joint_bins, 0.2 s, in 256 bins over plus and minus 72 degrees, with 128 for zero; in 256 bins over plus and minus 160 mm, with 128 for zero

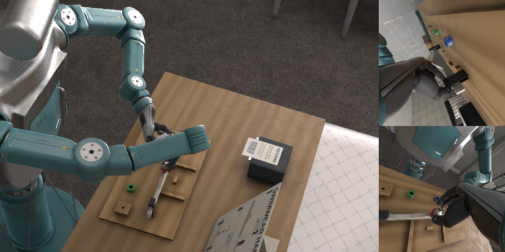R joints 96 -1 -84 40 118 -100 -102, 521 1 111, 0 0 -100, -83 55 0, 30, tips 15 24 124, 24 70 126, 6 70 125. L joints 54 55 -74 129 -8 -35 -9, 515 114 75, 93 1 -37, -1 100 1, 10, tips 19 -29 124, 19 -64 125, 6 -45 63. Torso joints 233. Base. Camera 848 -1118 1584, -15 65 -74, 95 29 6

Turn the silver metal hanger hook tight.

128 128 128 128 128 128 128 56 128 131 128 127 123 127 128 124 128 128 128 128 128 128 128 128 0 128 128 128 128 128 128 128 128 128 128 128 128 128
